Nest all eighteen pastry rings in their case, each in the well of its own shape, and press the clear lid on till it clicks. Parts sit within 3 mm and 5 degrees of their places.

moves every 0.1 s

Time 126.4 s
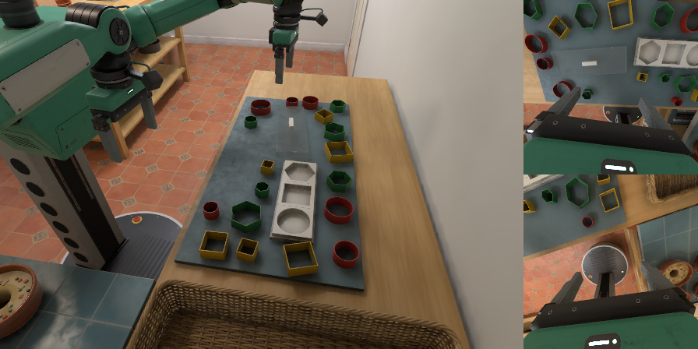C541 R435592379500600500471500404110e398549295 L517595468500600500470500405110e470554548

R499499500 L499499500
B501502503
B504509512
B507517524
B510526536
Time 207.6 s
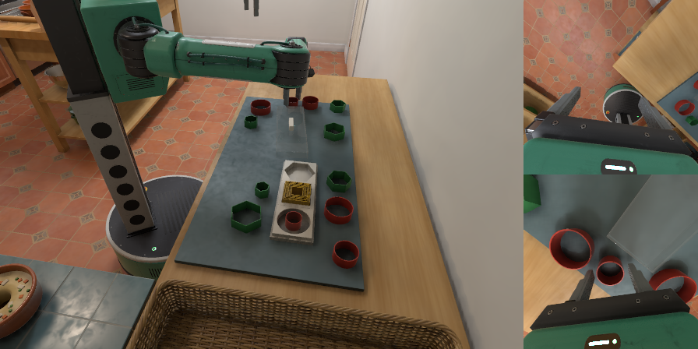C541 R531653538500600500430500429064e517580447 L489594638500600500538500407110e402553670

R499499499500500500480
hold
hold
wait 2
R500499500501500500493
R500499500501500500504
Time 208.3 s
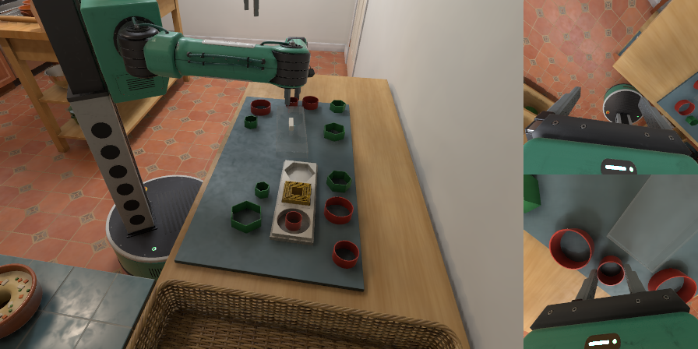C541 R531653538500600500430500429049e517580447 L489594638500600500538500407110e402553670

hold
R499499499
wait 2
R500492499499500500500
R500484499
R499477500
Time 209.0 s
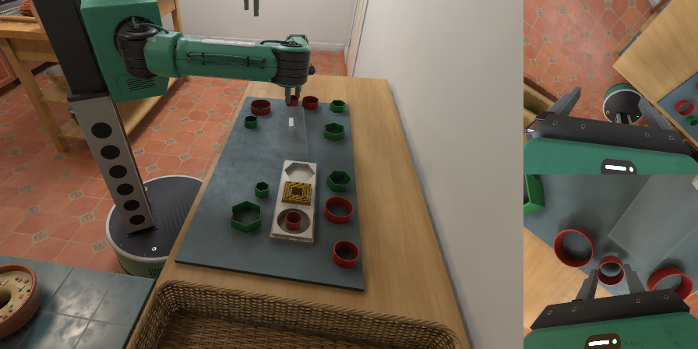C541 R531650538500600499430500429049e517578447 L489594638500600500538500407110e402553670

R499473498
R499474491e499485493 Le504501499
R498479482
R497486469
R497493457
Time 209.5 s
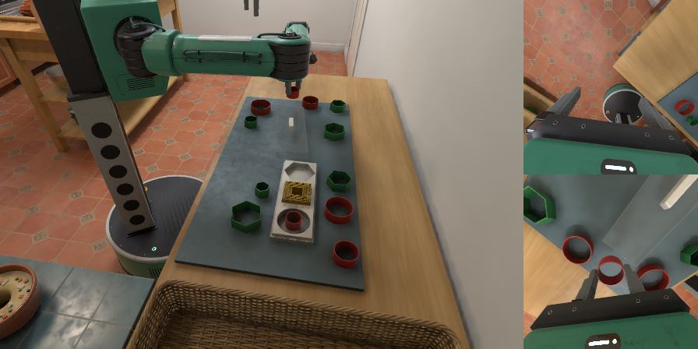C541 R531639530500600499430500429049e516572439 L489595638500600500538500407110e402553670

R496497449
R496498446
R495499446
R495499446
R496500445e474498456
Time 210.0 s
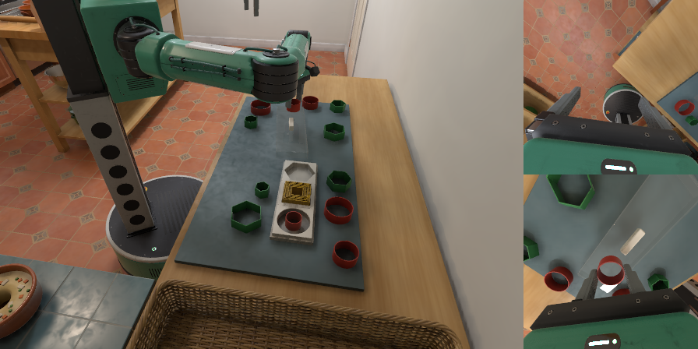C541 R529638501500600500430500429049e505573412 L489594638500600500538500407110e402553670

R496500445
R495499445
R495499445
R495499446
R495499446
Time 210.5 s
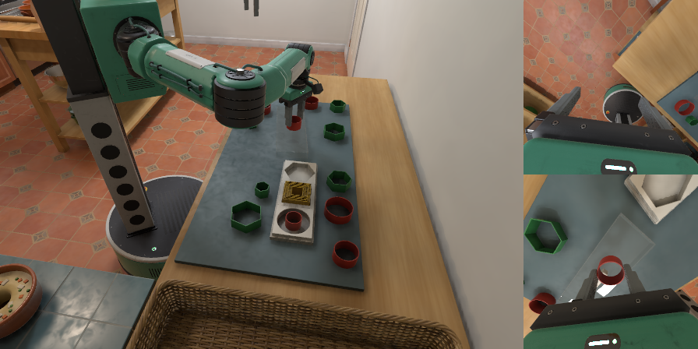C541 R527638472500600500430500429049e486574388 L489594638500600500538500407110e402553670

R495499446
R496499446
R496499445
R495499445
R495499446
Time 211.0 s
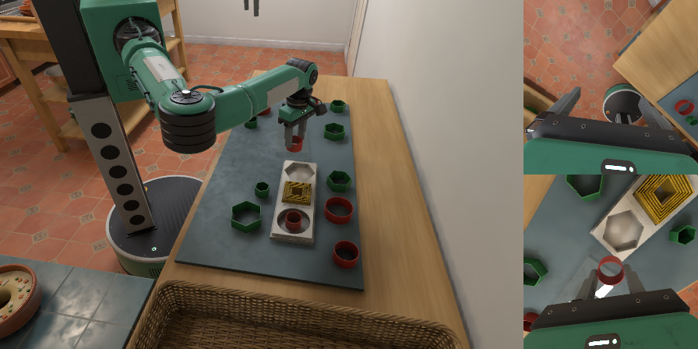C541 R525638442500600500430500429049e463576372 L489594638500600500538500407110e402553670

R495499446
R495499446
R495499446499501501500e467505490
R495499446e470506492
R495499446e472505493
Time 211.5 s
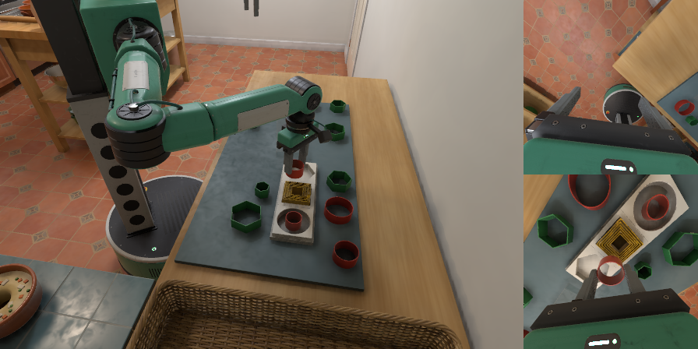C541 R523638412499600500429500429049e443578365 L489594638500600500538500407110e402553669

R495499446e475504495
R495500447
R495504453
R495508459
R497508471
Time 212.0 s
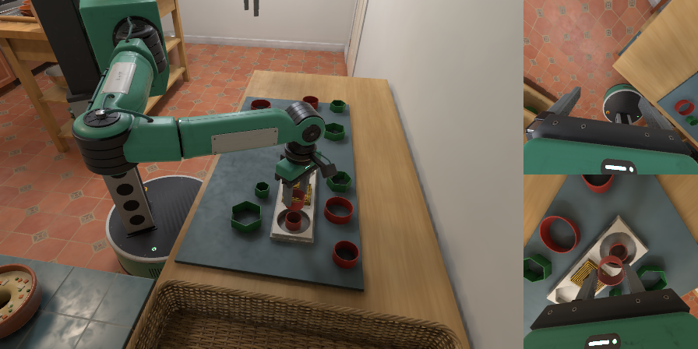C541 R521641385499600500429499429049e431579363 L489594638500600500538500407110e402553670

R498506483
R498503491
R499501496
hold
hold
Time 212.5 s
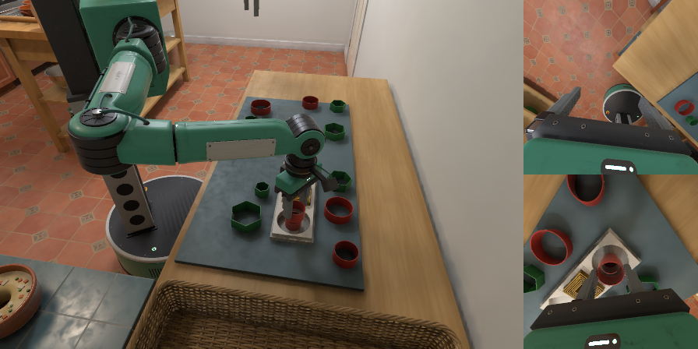C541 R521643379500600499429499429049e430579362 L489594638500600500538500407110e402553670

hold
hold
hold
hold
hold
R498498502
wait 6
R499500500501500500500
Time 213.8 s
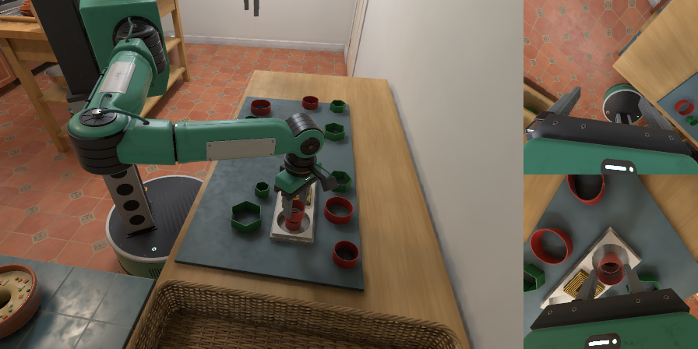C541 R521643380500600499429499429049e430579362 L489594638500600500538500407110e402553669

R499502500502500499500
R499504500
R498504500
R499504500
R499504501e501502500
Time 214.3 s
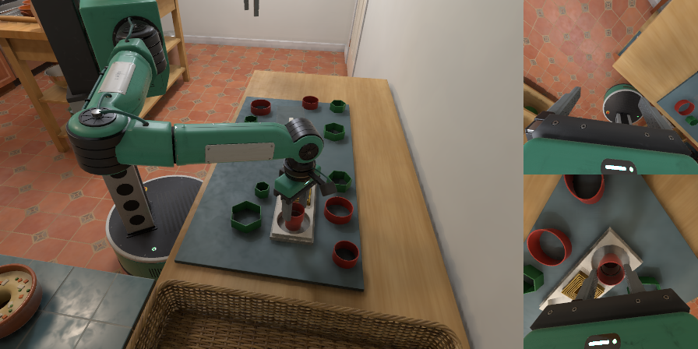C541 R521645379500600501429501429049e429579362 L489594638500600500538500407110e402553669

R499504501e501503500
R499504500
R499504500
R498504501
R499504501
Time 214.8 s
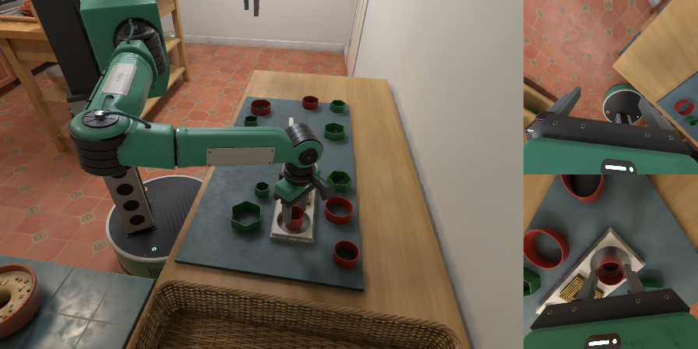C541 R521648380500600501429501429049e430580362 L489594638500600500538500407110e402554669

R499505500
R499505500
R498504500
R499504501
R499504501
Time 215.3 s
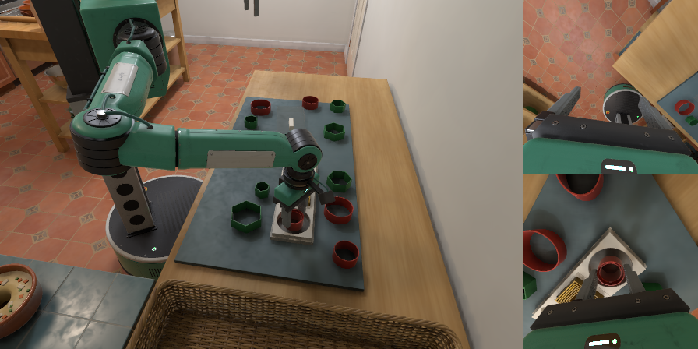C541 R521652380500600501429501429049e430579363 L489594638500600500538500407110e402554669

R499503501
R499501500
hold
hold
R499499500500500500523
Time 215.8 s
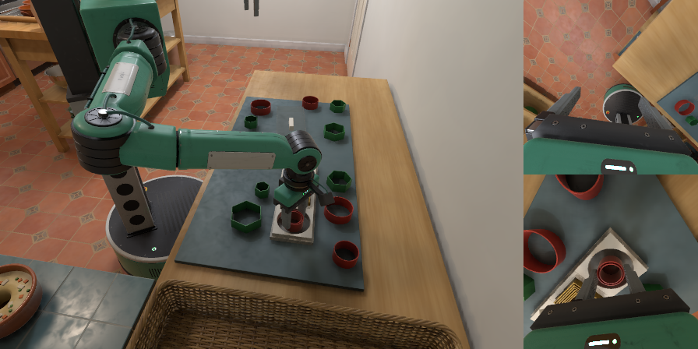C541 R521653380500600501429501429053e430579363 L489594638500600500538500407110e402554669

hold
hold
R499499501
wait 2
R499497500
R499491500
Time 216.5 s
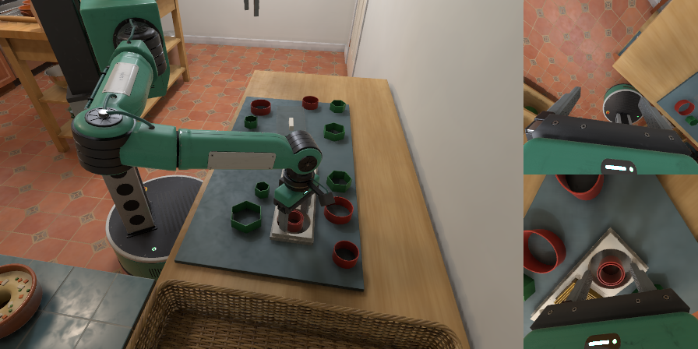C541 R521652380500600501429501429072e430579363 L489594638500600500538500407110e402554669

R500484500
R505480496
R512480490
R522481481e519502503 Le502500500
R531483474e528501505
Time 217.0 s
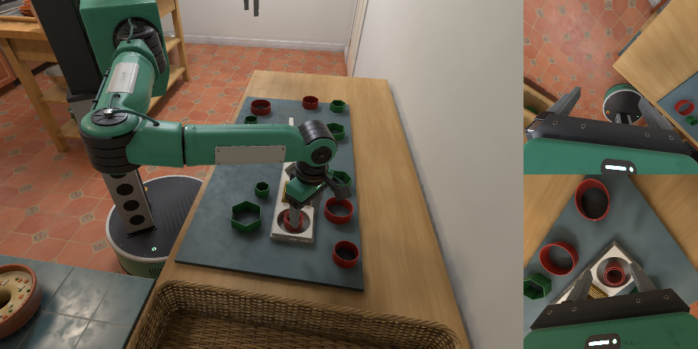C541 R528642373500600502429501429072e434579363 L489594638500600500538500407110e402554669

R537489469499499500500e535496507
R538497468e540494510
R535502470e539496512
R530504474
R521506481
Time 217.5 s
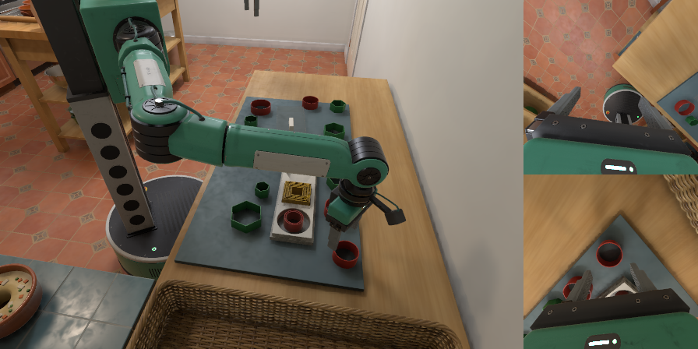C541 R548643358500600502430501429072e454577368 L489594638500600500538500407110e402554670

R512506488
R505503495
R500500499
R498498500499500500500
hold
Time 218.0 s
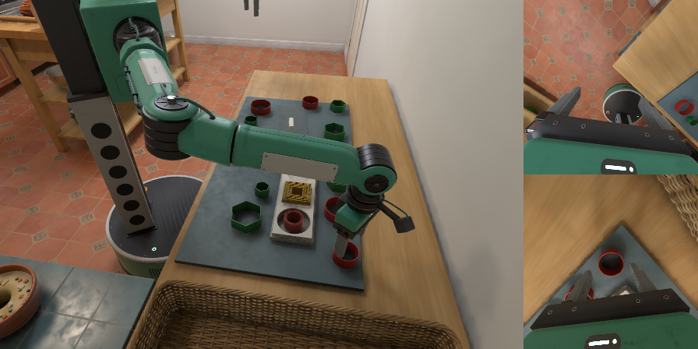C541 R550644355500600500430500429072e458577370 L489594638500600500538500407110e402554670

R499499501
hold
hold
hold
R499505501
R498511501
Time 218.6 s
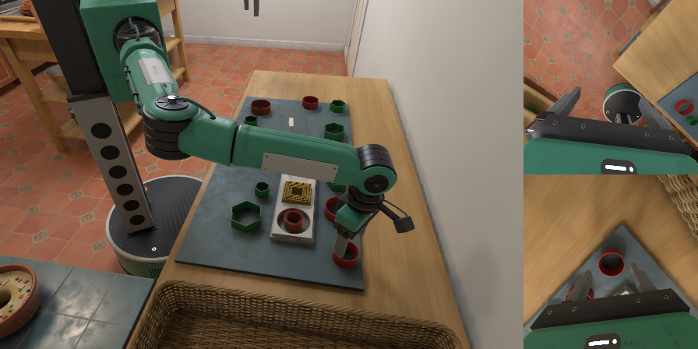C541 R550645356500600500430500429072e458577370 L489594638500600500538500407110e402554670

R498515500
R499516500
R499513500
R499509500
R499504500
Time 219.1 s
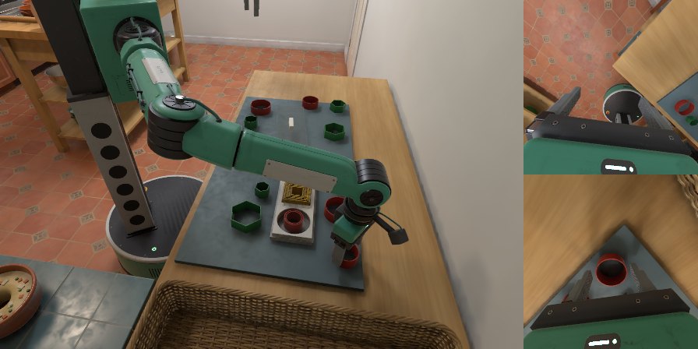C541 R550653355500600500430500429072e460577371 L489594638500600500538500407110e402554670

hold
hold
R499498501499500500480
hold
hold
